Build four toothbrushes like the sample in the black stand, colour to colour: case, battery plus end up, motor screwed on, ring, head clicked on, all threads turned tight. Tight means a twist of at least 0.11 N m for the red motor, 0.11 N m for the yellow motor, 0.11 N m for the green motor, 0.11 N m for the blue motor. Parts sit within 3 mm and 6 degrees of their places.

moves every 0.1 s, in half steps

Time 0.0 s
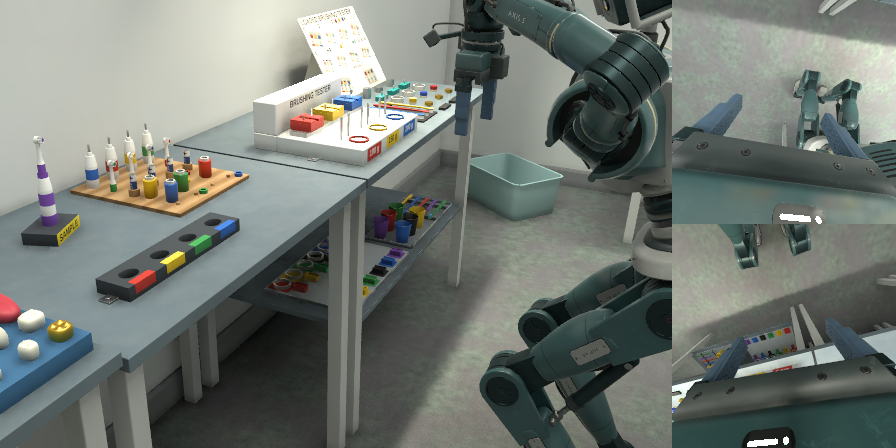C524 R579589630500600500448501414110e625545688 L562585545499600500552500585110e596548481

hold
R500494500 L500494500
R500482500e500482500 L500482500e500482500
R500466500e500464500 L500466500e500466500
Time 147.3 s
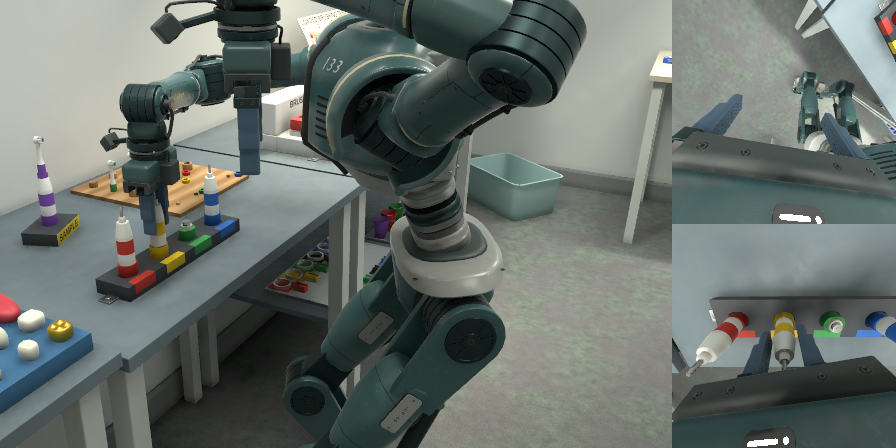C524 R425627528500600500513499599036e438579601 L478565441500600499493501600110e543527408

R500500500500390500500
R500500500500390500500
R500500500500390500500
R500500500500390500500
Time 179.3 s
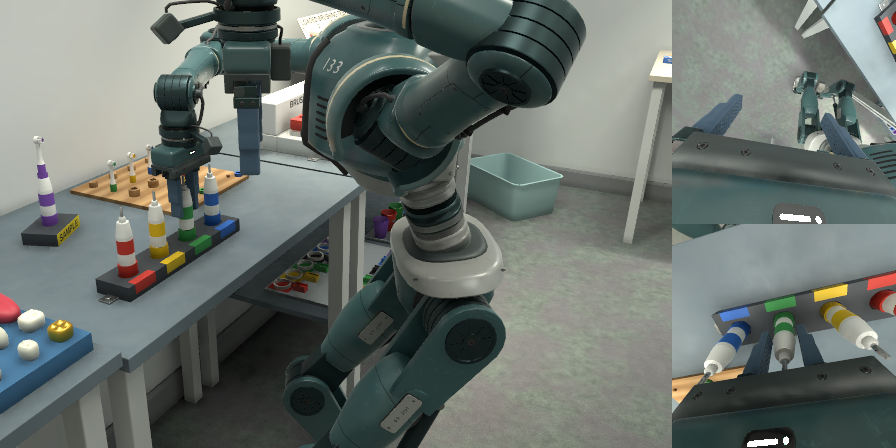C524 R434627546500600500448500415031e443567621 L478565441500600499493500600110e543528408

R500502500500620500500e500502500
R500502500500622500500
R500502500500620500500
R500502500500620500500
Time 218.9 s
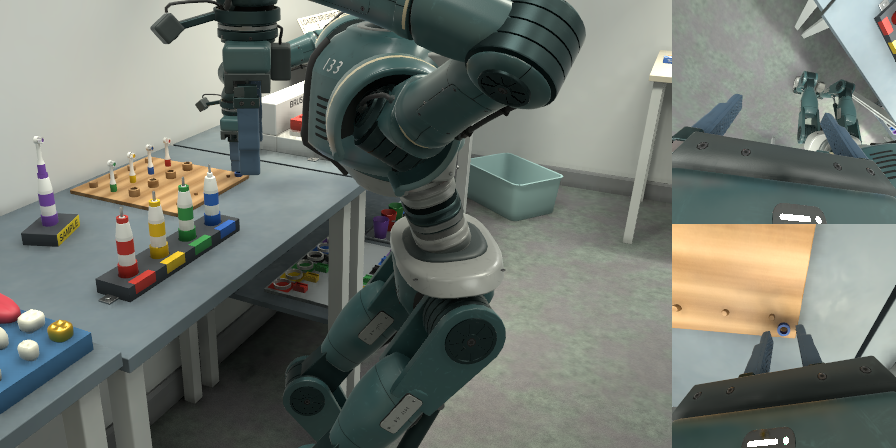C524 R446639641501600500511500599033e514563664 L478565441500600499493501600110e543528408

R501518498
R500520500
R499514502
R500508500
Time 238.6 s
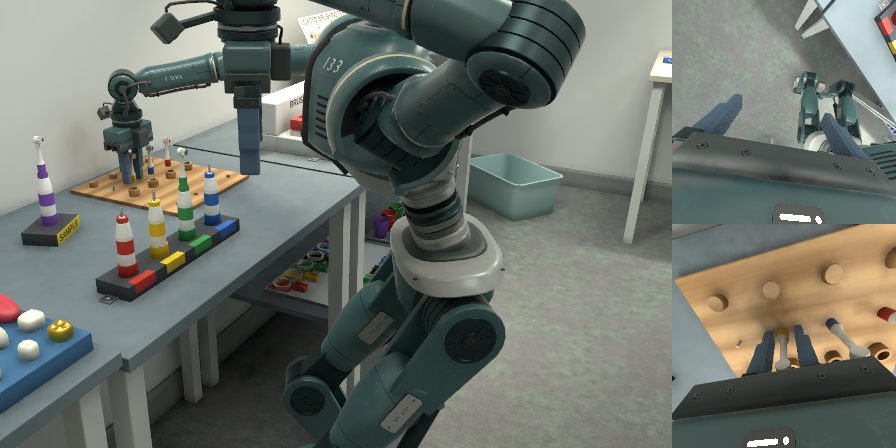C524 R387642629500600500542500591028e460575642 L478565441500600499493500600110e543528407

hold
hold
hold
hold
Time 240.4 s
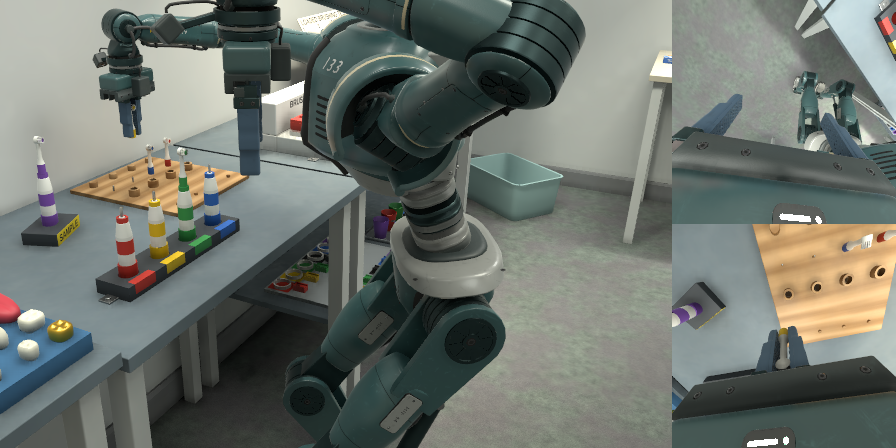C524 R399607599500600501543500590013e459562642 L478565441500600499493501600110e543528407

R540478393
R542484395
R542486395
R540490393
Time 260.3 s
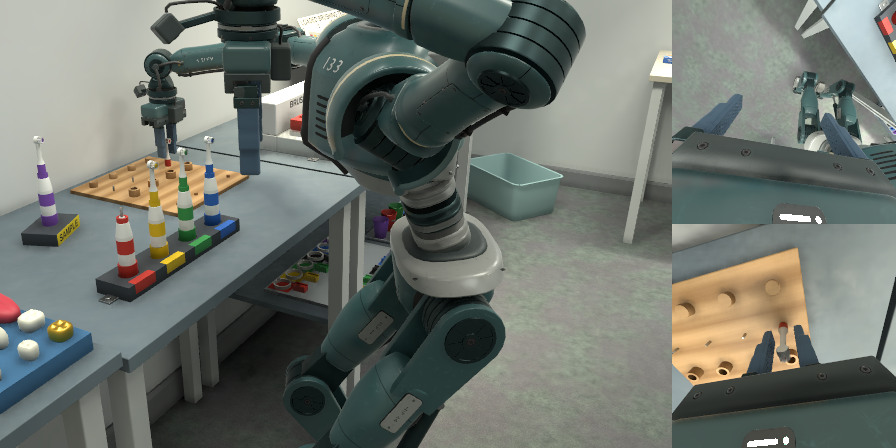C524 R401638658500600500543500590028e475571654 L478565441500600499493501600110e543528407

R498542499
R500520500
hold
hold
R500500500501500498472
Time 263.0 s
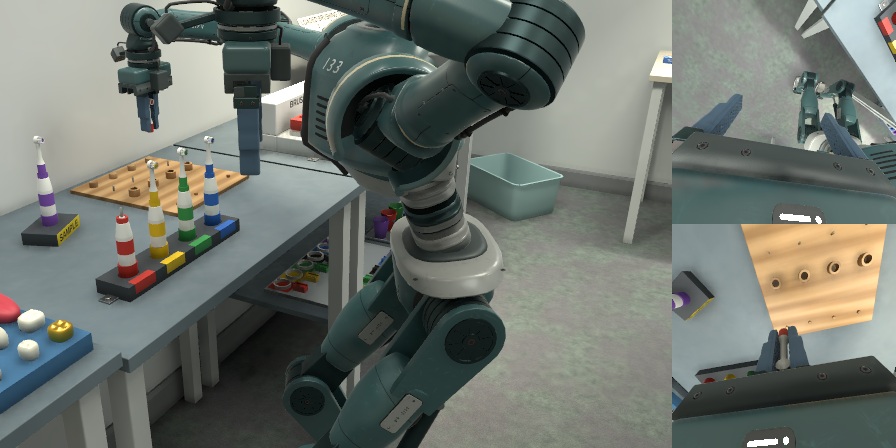C524 R407605604500600501543500590013e466561648 L478565441500600499493501600110e543528407

R512488394
R512490394
R512492394
R512494394
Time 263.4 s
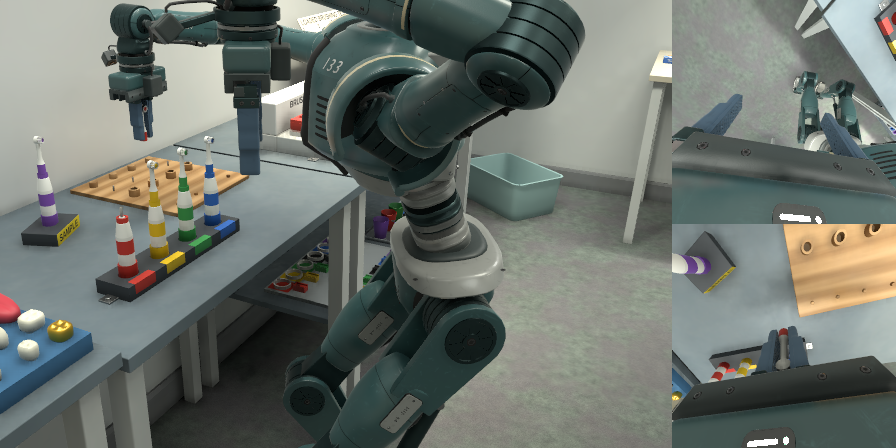C524 R409602578500600501543499590013e455560638 L478565441500600499493501600110e543528407

R510496392
R510496392
R512496394
R513498392
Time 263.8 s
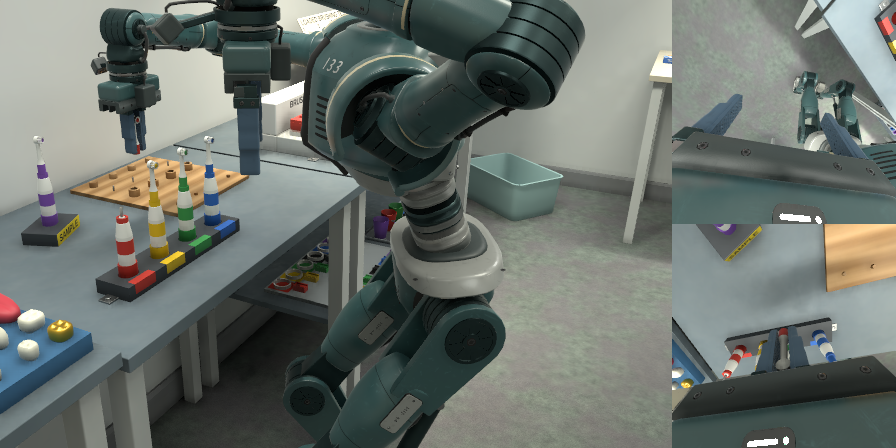C524 R412601555500600501543499590013e445559623 L478565441500600499493501600110e543528407

R512500394
R512500394500502500500
R512500394
R512502394e480488407
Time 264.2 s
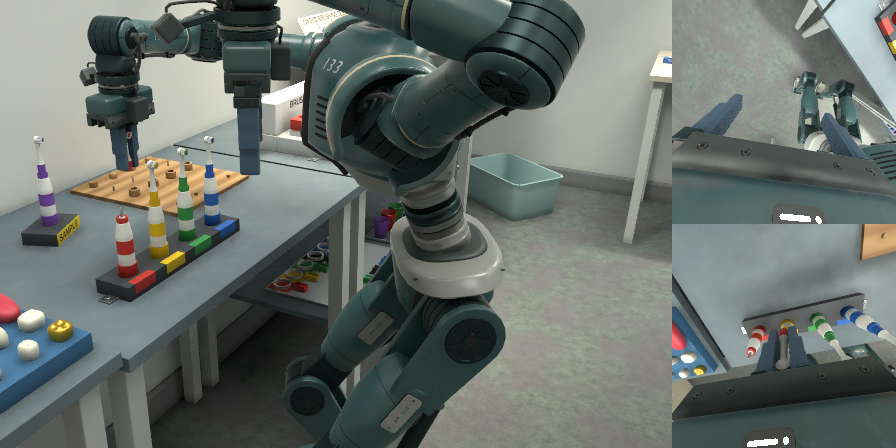C524 R414602532500600501544499590013e438558604 L478565441500600499493501600110e543528407

R512504394
R511504401
R511508414
R506518445
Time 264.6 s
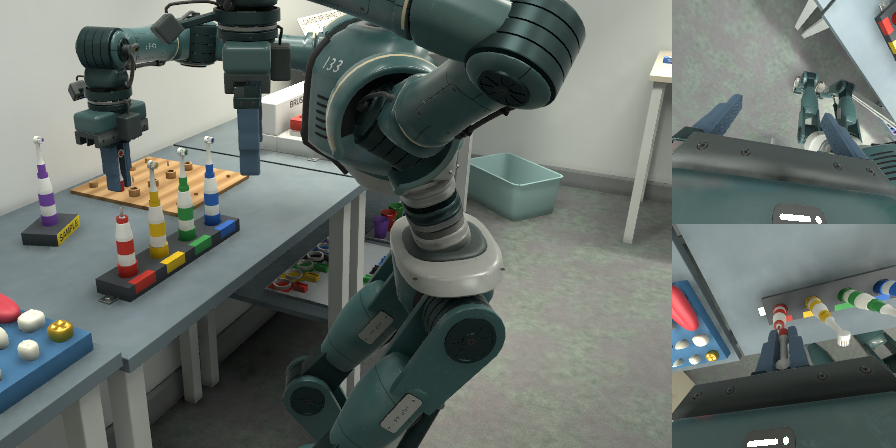C524 R416603512500600501544499590013e436556585 L478565441500600499493501600110e543528407

R502524476
R499516494
R500506500
hold
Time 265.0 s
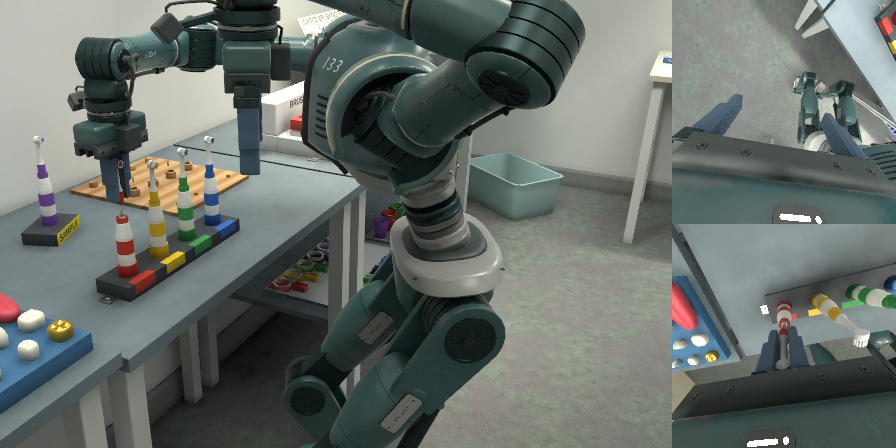C524 R416606510500600501544500590013e436558582 L478565441500600499493501600110e543528407

R500500500
R500500500
R500506500
R502512501
R502516501
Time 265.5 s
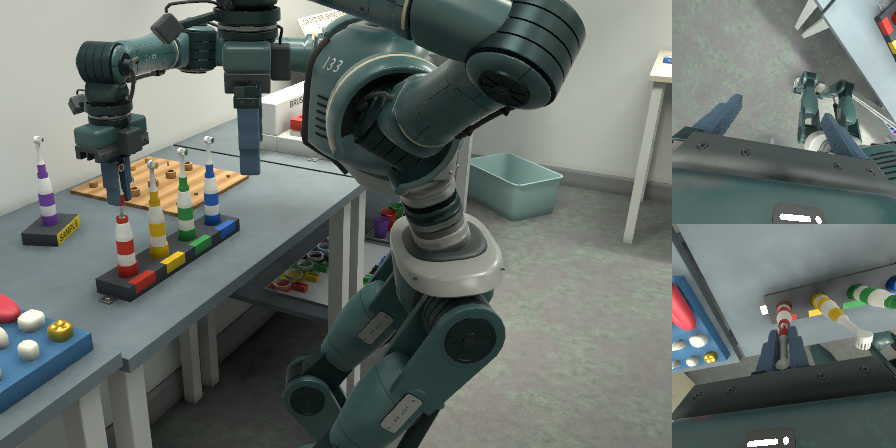C524 R416608510500600501544499590013e436559582 L478565441500600499493500600110e543528407

R500514500
R500508500
hold
hold
R500510500
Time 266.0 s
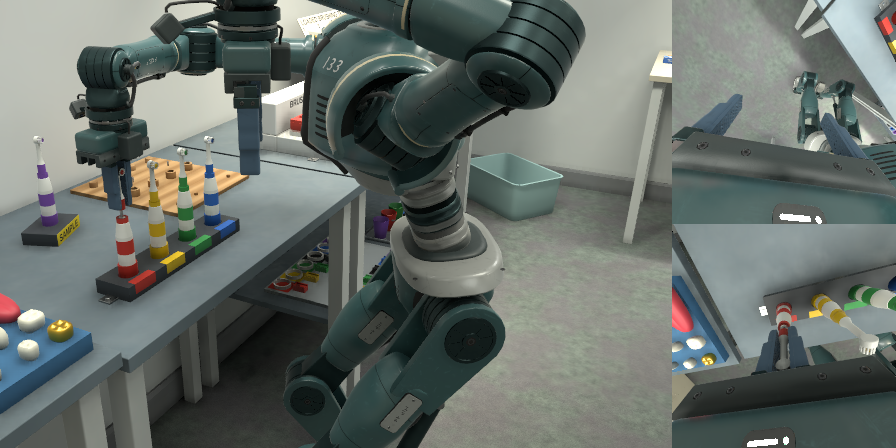C524 R416609510500600501544499590013e436560582 L478565441500600499493500600110e543528407

R500520500
R500524500
R500528500
R500528500
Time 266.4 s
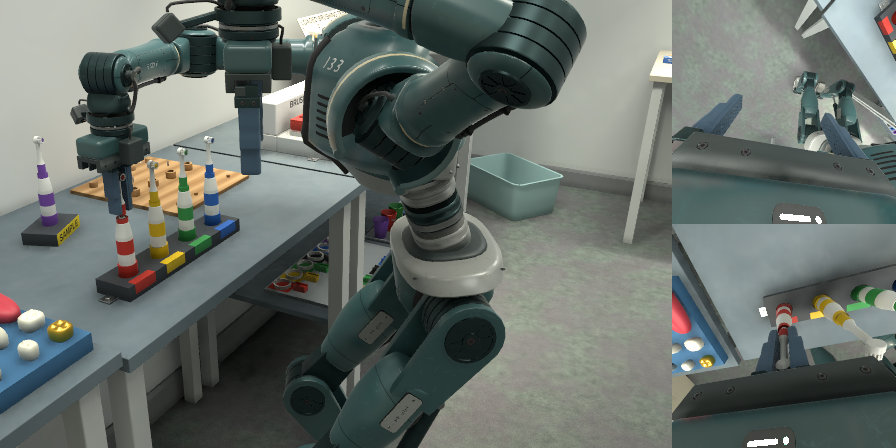C524 R416611510499600500544500590013e435561582 L478565441500600499493501600110e543528407

R500534500
R500536500
R499540502
hold
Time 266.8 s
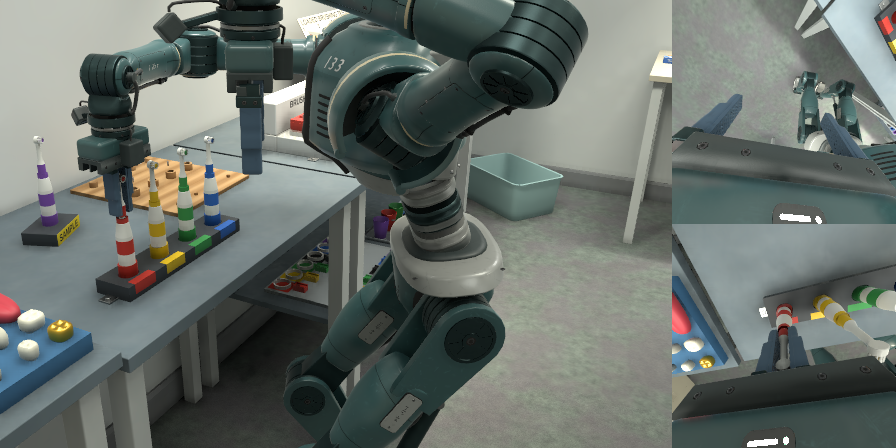C524 R416613510499600500544500590013e435561583 L478565441499600499493501600110e543528407

hold
R500522500
R500512500
R500504500
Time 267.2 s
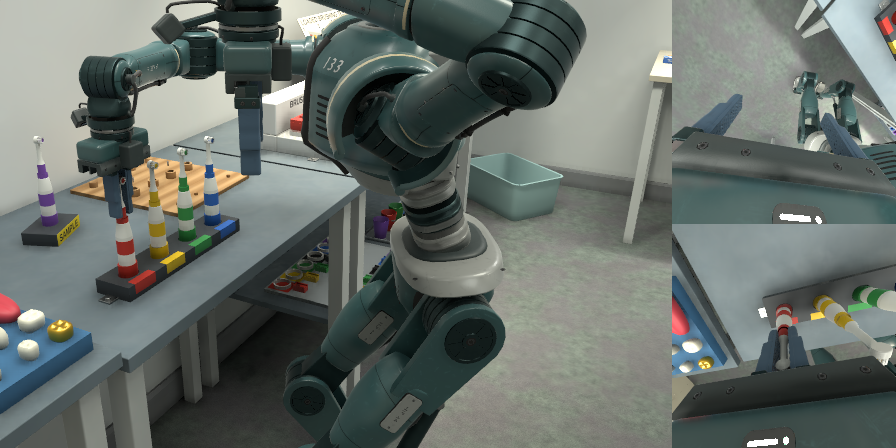C524 R416613510499600500544500590013e435561583 L478565441500600499493500600110e543528407

R500498500
R500494500
R500492500
R500494500
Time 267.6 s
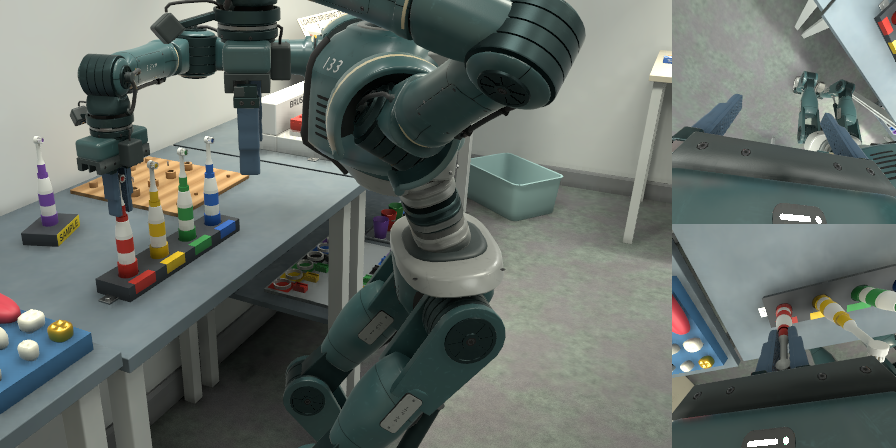C524 R416612510500600501544499590013e435561582 L478565441500600499493500600110e543528407

hold
hold
R500502500
R500506500
R500506500
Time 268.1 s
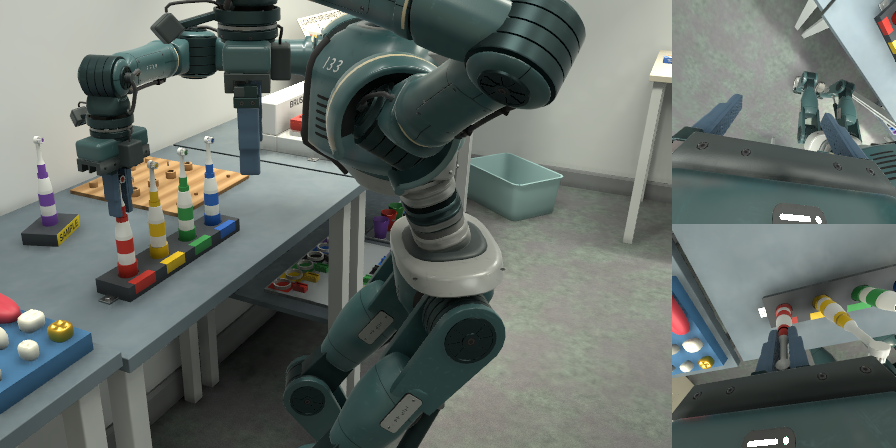C524 R416612510500600501544499590013e435561582 L478565441500600499493501600110e543528407

R500504500500500500510
hold
hold
hold
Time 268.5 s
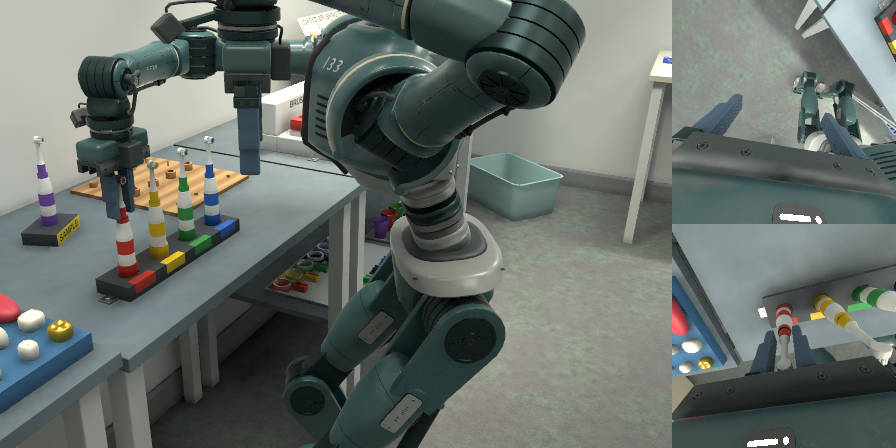C524 R416613510500600501544499590023e435561582 L478565441500600499493501600110e543528407

R500496500
R500476500
R500450500
R500422500
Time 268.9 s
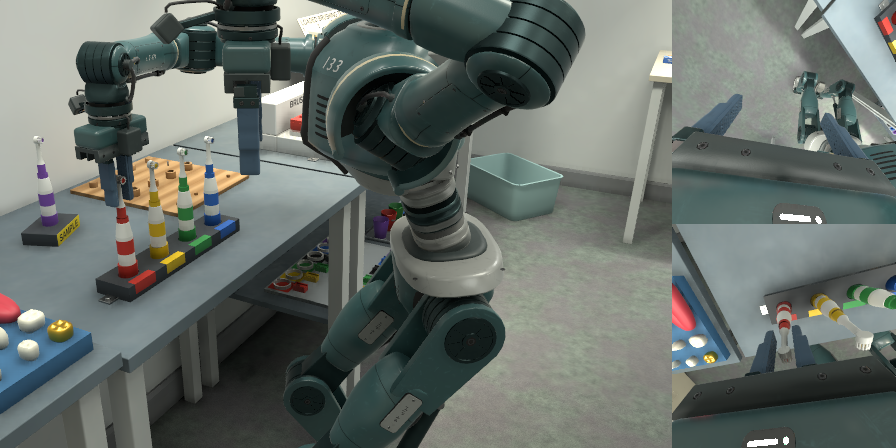C524 R416605510500600501544499590023e436559582 L478565441500600499493500600110e543528407

R499400502500500500537
R491392505
R477400512e514438496
R451424525e514444499
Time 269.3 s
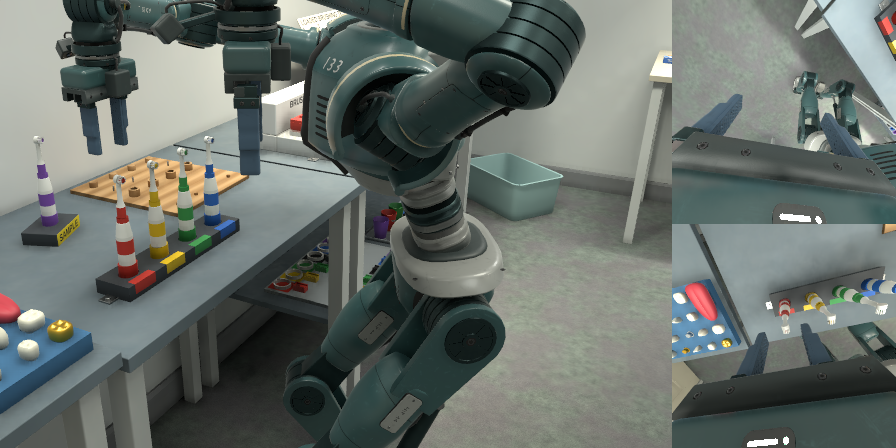C524 R413583512500600501544500590051e437547581 L478565441500600499493500600110e543528407

R434448534
R438474532
R455492523
R478500511
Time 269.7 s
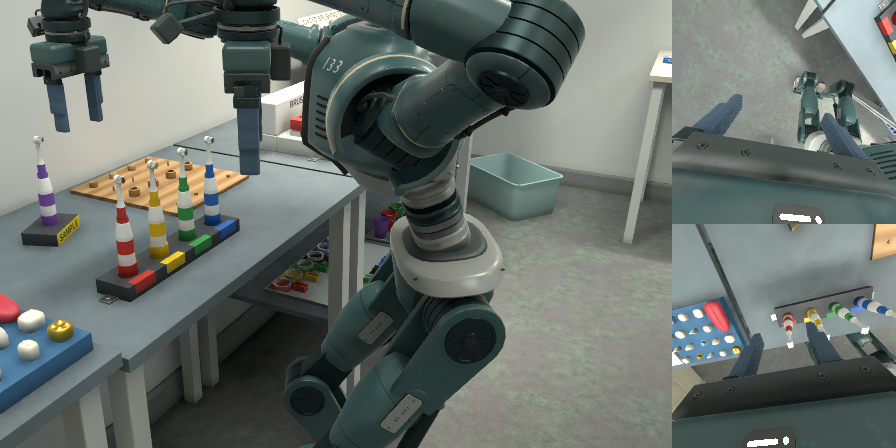C524 R402578518500600501544500590060e439542580 L478565441500600499493501600110e543528407

R492500504
hold
hold
hold
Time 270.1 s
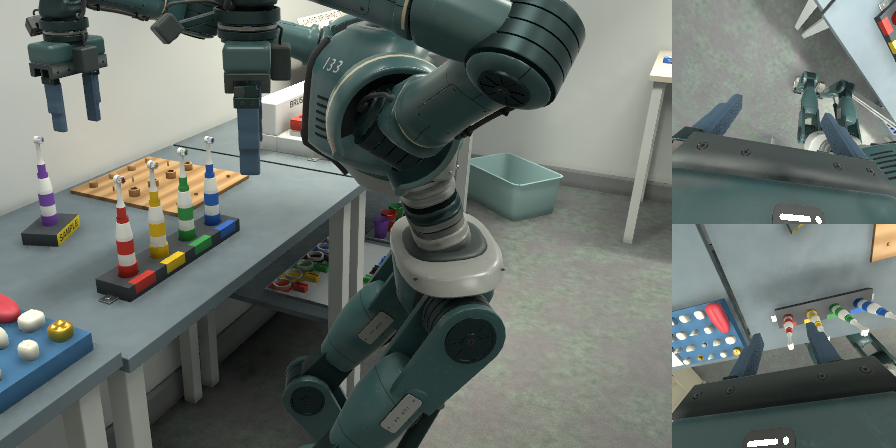C524 R401578519500600501544499590060e439542580 L478565441500600499493501600110e543528407

hold
hold
hold
hold
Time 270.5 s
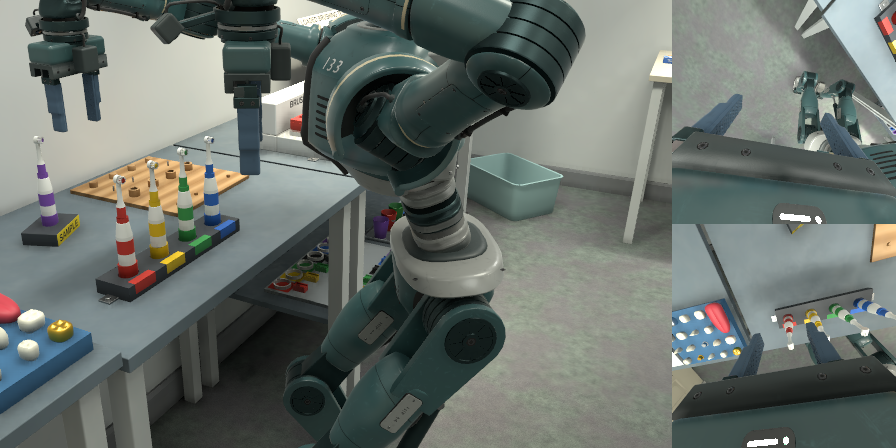C524 R401578519500600501544500590060e439542580 L478565441500600499493501600110e543528407

hold
hold
hold
hold
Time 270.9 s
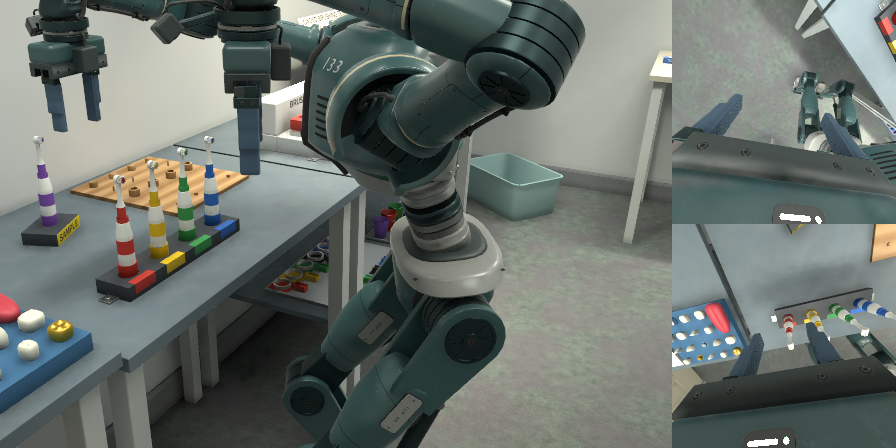C524 R401578519500600501544500590060e439542580 L478565441500600499493501600110e543528407

done
